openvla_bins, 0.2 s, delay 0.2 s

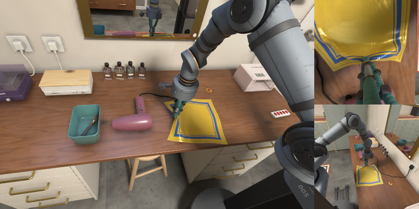R 90 41 772, -11 65 75, 61 64 -47, 6. Base. Camera 645, 11 -66 -74

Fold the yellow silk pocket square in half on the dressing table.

154 124 128 130 134 123 14 128 128 128
